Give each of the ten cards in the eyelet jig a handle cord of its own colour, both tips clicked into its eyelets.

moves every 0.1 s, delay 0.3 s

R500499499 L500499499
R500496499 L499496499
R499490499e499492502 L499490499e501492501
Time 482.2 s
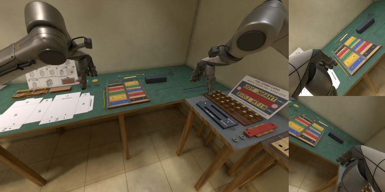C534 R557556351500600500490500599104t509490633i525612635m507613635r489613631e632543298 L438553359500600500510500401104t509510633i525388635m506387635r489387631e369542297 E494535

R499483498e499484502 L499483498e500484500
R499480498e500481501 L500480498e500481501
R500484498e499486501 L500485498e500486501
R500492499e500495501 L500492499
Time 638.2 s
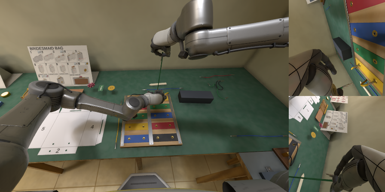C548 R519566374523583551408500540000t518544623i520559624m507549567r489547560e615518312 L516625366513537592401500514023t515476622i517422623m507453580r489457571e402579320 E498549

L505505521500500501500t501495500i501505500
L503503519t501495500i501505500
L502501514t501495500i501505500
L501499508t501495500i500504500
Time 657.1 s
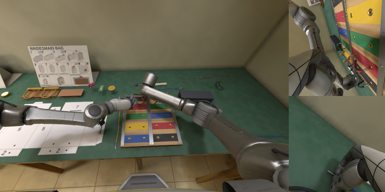C548 R501655403500600504495496600000t519544622i519561623m507547575r489544567e568608316 L474625357510538592401500511022t515476623i517423624m506453580r489456571e366574295 E498549

R501493499
R501485499
R500476499500499500500
R500471498500498499500t500506498i501495498m500500499r500500499
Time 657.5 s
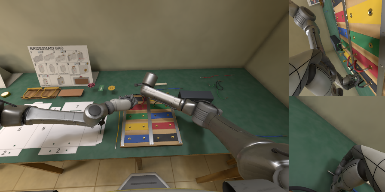C548 R501655403500600504495496600000t519544622i519561623m507547574r489544566e568608315 L474625357510538592401500511022t515476623i517423624m506453580r489456571e366574295 E498549

R501466497501496498500t500507497i501494497m500500498r500501498
R501461497502494497500t500507497i501493497m500500497
R501456497503490495500t500508496i501492496r500501498e511478512
R501453496504487494500t501509496i502491496m500501498r500501498e513474514
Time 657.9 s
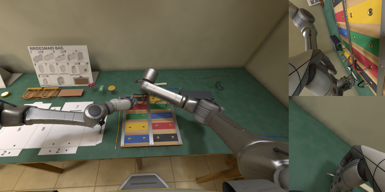C548 R501643403501600504492496600000t519545622i519561623m507547573r489545565e570604318 L474625357510538592401500511022t515476623i517423624m506453580r489456571e366574294 E498549

R502449495505485493500t501510496m500501498r500501498
R502447494505484492500t501510496m500501498r500501498
R502446494505483492500t500510496
R501446494505483492500t500510496m500500499
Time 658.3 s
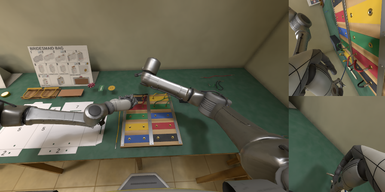C548 R501627402507599510478492597000t519545622i519561623m507548570r489546562e575597321 L474625357510538592401500511022t515476623i517423624m506453580r489456571e366574294 E498549

R502446495505484492500t500510495e511464512
R502447495505484492500t500510495
R502446494505483492500t500509495
R502447493504483492500t500509495 L503499499
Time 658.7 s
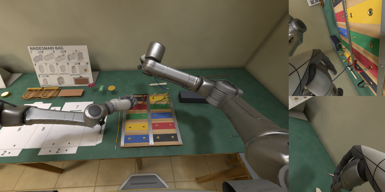C548 R502604400515597521454488588000t519545623i520561624m507549568r489547561e580586326 L474625357510538592401500511022t515476623i517423624m506453580r489456571e366574294 E498549

R503450491505483492500t500509495 L512499502
R505455488505483492500t500510496 L523499506
R508463483505484492500t500510496 L533499510
R511470479504485493500t500510496 L539498512
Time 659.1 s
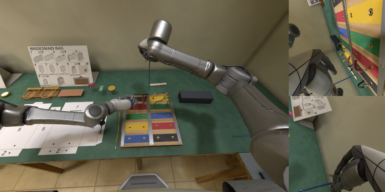C548 R503583398520593532433489573000t519545622i520561624m507548568r489547561e585571330 L475625357510538592401500511022t515476623i517423624m506453580r489456571e367574295 E498549

R512480476504486493500t500510495 L542499513e538506531
R512486474504487494500t500510495 L543498512501500500500e539506529
R512493474503489495500t500509495 L541498512e537505525
R511497475502490495500t500509495 L537498511e535504521
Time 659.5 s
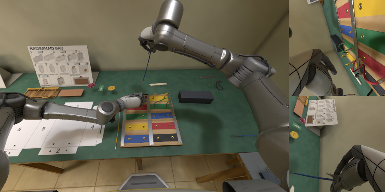C548 R506567390522587545415494553000t519545623i520561624m507548568r489547561e593559329 L491625362510538592401500511022t515476623i517423624m506453580r489456571e380578307 E498549

R509499478502492496500t500510496 L530499509e529503516
R508500481501493497500t501510496 L523499506e522503511
R506500485501495497500t501510496 L512499502e512501506
R504499488501496498500t501510495 L504499500
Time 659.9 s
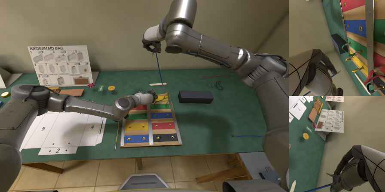C548 R510565382521583552409497540000t519545622i520561624m507548568r489547561e600557326 L505625367510537592401500510022t515476623i517423624m506453580r489456571e392579315 E498549

R502499493t501509495
R500499497t501509495
Rt501510495
Rt501510496
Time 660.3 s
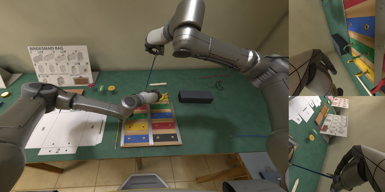C548 R513565376519581555406500534000t519545622i520561624m507548568r489547561e605556323 L510625368510537592401500510022t515476623i517423624m506453580r489456571e398579318 E498549

Rt501510496
Rt501510496
R499499498t501509495 L499499498
Rt501509495
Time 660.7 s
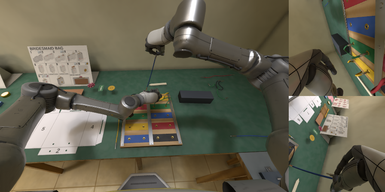C548 R512565376519581555406500534000t519545622i520561624m507548568r489547561e605556323 L510625368510537592401500511022t515476623i517423624m506453580r489456571e398579318 E498549

R499499498t501509495
Rt501510496 L499499499
Rt501510496
hold
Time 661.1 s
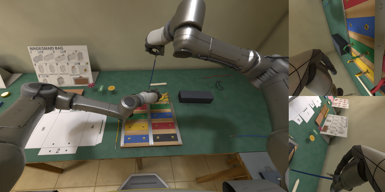C548 R512565376519581555406500534000t519545622i520561624m507548568r489547561e605556323 L510625368510537592401500511022t515476623i517423624m506453580r489456571e397579318 E498549

hold
hold
hold
hold
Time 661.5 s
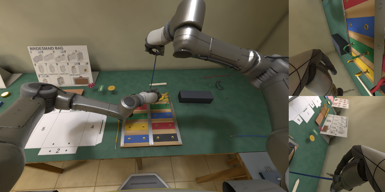C548 R512565376519581555406500534000t519545623i520561624m507548568r489547561e605556323 L509625368510537592401500511022t515476623i517423624m506453580r489456571e397579318 E498549

hold
hold
hold
hold
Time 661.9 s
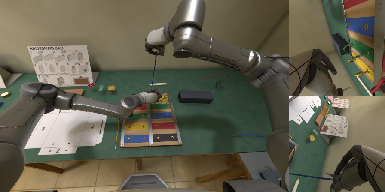C548 R512565376519581555406500534000t519545623i520561624m507548568r489547561e605556323 L509625368510537592401500511022t515476623i517423624m506453580r489456571e397579318 E498549

hold
hold
Re501494500
R499499499e506479498
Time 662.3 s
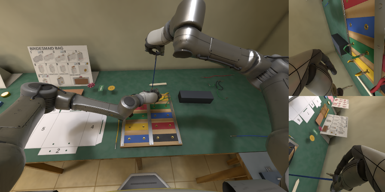C548 R512565376519581555406500534000t519545623i520561624m507548568r489547561e605556323 L509625368510537592401500511022t515476623i517423624m506453580r489456571e397579318 E498549

Re510464496
Re512458493 Le501500500
Re513448490
Re508450490
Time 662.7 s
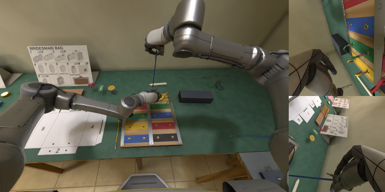C548 R512565376520581555406500534000t519545623i520561624m507548568r489547561e606553323 L509625368510537592401500511022t515476623i517423624m506453580r489456571e397579317 E498549

Re504459491
Re502469493
hold
hold
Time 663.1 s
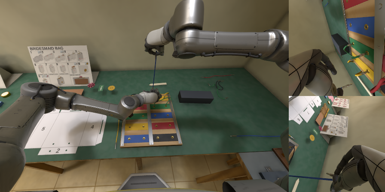C548 R512565376520581555406500534000t519545623i520561624m507548568r489547561e610535320 L509625368510537592401500511022t515476623i517423624m506453580r489456571e397579318 E498549

L500499499
hold
hold
hold
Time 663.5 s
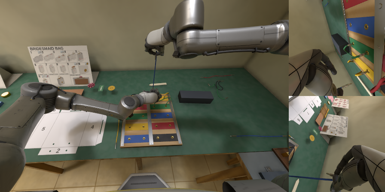C548 R512566376519581555406500534000t519545623i520561624m507548568r489547561e611527318 L509625368510537592401500511022t515476623i517423624m506453580r489456571e397579318 E498549

hold
hold
hold
hold
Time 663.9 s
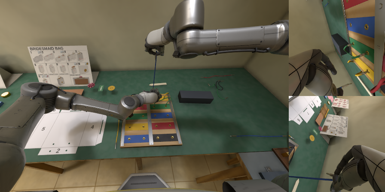C548 R512566376519581555406500534000t519545623i520561624m507548568r489547561e611527318 L509625368510537592401500511022t515476623i517423624m506453580r489456571e397579318 E498549

L500499500t500499500i500501500
L503502507t501495500i500504500
L505505515t501494500i500505500
R500499499 L506505520t501494500i501505500
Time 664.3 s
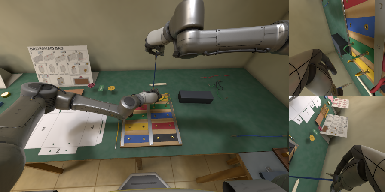C548 R512566376519581555406500534000t519545623i520561624m507548568r489547561e611527318 L509625368510537592401500511022t515476623i517423624m506453580r489456571e397579318 E498549

L505504522499500501500t501494500i501506500
L504502519t501494500i501506500
L502500515t501494500i500506500
L501499509t501494500i500506500
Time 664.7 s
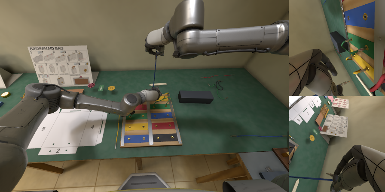C548 R512566376519582555406500534000t519545623i520561624m507548568r489547561e611527318 L511627375509537592401500510013t516469623i518428624m506454580r489456571e400581318 E498549

L500498504t501494500i500506500
Lt501494500i501506500m500499500
Lt501494500i501506500
Lt501495499i501506499
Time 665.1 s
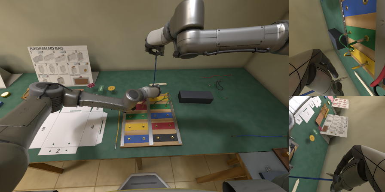C548 R512565376519581555406500534000t519545623i520561624m507548568r489547561e611527317 L512628381509538592401499511002t518462623i518434624m506454580r489456571e402580319 E498549

Lt500498499i500502499
Lt501495498i501505497m500500499r500500499
Lt501491496i502509495m500500496r500500497
Lt501490495i502510494
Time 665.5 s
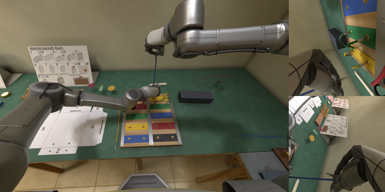C548 R512565376519581555406500534000t519545623i520561624m507548568r489547561e611527317 L512628381509538592401499511000t518457623i519439625m506453580r489456571e402580319 E498549

Lt501490496i501510495m500500497r500500497
Lt500493498i500507497m500500497r500500497
Lt500495498i500504498m500500497r500500497
Lm500500497r500500497
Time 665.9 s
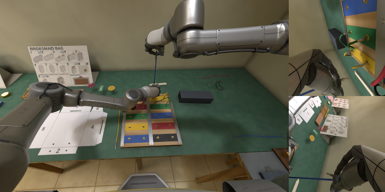C548 R512565376519581555406500534000t519545623i520561624m507548568r489547561e611527317 L512628381509538592401499511000t519456622i520440624m506453576r489456569e402580319 E498549

Lm500500497r500499497
R500500499 L500499499
R505506498502499499500
R511514498503499499500
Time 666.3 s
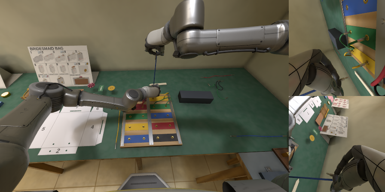C548 R512565376519581555406500534000t519545623i520561624m507548568r489547561e611527317 L512628381509538592401499511000t518456623i519440624m507453572r489456564e402580319 E498549

R519524499505498499500
R525532499507497498500
R530539499508497498500
R532543499508496498500 L500499498
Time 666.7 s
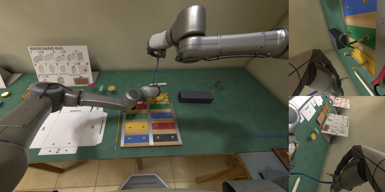C548 R517571376519579558405499532000t519545623i520561624m507548568r489547561e615532315 L513628381509538592401499511000t518456623i519440624m507453571r489455563e403580320 E498549

R533545499509496497500e526534476 L500500492
R533544499509497497500e524533474 L500501483e500503499
R533544499509497497500e522534472 L500502474499500500500e498500499
R533544498509496498500e521535470 L501502467498500500500e497501498
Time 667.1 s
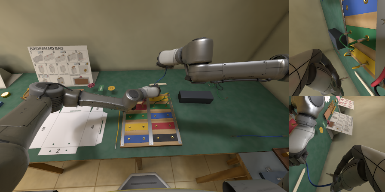C548 R530588377519571568404499527000t519545623i520561624m507548568r489547561e626545306 L513628380509538592401499511000t518456623i519440624m507453571r489455563e402580319 E498549

R532545494509496498500e519536468 L502503460497500500500e498504498
R530545489509496498500 L502505455497500500500e498507497
R525543479509497497500 L501506453497500500500t500494497m500499499r500499499e500509496
R519540469508497497500 L501509454497500500500t500493497i501505498e501514494
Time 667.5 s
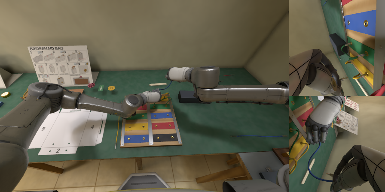C548 R542604377517562576403499523000t519545623i520561624m507548568r489547561e633556297 L513629370510540591401499511000t518456623i519440624m507453571r489455563e401581319 E498549

R511534463506497498500 L501514461497500500500t500492496i501506497m500499498r500499498e503517493
R506528461505498499500 L501520470496500500500t500493497i501506498r500499498
R502520466504499499500 L501521480t500494497i501505498m500500498
R501514473 L500519487498500500500t500495498i501504499m501500500
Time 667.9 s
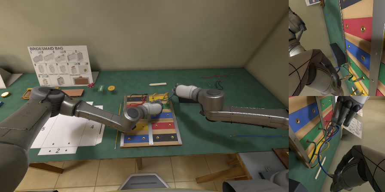C548 R552622368515553584402500518000t519545623i520561624m507548568r489547561e640570281 L514633351510544589401500511000t518456623i519440624m507452570r489454562e401584317 E498549

R499507485 L499511493t500495498i501504498m500500501r500500501
R499502494 L499504497499500500500t500495498r500501502
Lt500495498
hold
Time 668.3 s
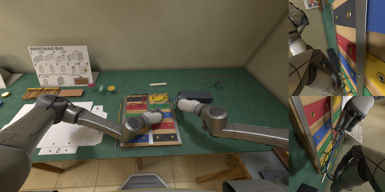C548 R553630355515549586401500517000t519545623i520561624m507548568r489547561e643580268 L514641343510548587401500511000t518456623i520440624m507452569r489454561e402593314 E498549

hold
L500499496
L500499493
L500500494
L499501497
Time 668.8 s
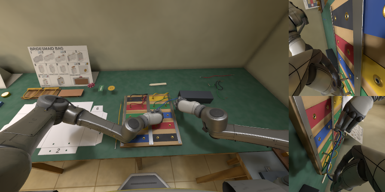C548 R553630355515549586401500517000t519545623i520561624m507548568r489547561e643580268 L514642343510548587401500511000t518456623i520440624m507452569r489455562e402593314 E498549

L499502499
L499503499
L498503499
L497503498
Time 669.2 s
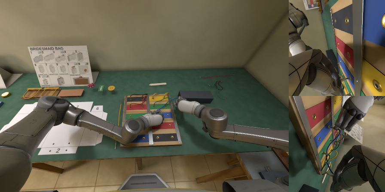C548 R553630355515549586401500517000t519545623i520561624m507548568r489547561e643580268 L514642342510548587401500511000t518456623i520440624m507452569r489455562e402594313 E498549

L497502498
L497501498
Lt500495498m500500501
hold
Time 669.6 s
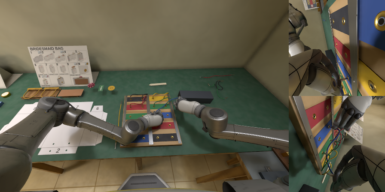C548 R553630355515549586401500517000t519545623i520561624m507548568r489547561e643580268 L514644341510548587401500511000t518456623i520440624m507452569r489455562e402595312 E498549

hold
hold
hold
L499500500t501491496i501507497
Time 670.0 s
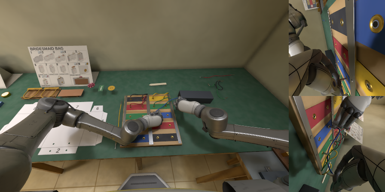C548 R553630355515549586401500517000t519545623i520561624m507548568r489547561e643580268 L514644341510548587401500511000t518456623i520440624m507452570r489455562e401595312 E498549

Lt501486494i502512494e501496503
L499499500t501485493i502513493m500500499r500499499
L500500500t501485493i502514493m500500498
L499502500t501485493r500499498
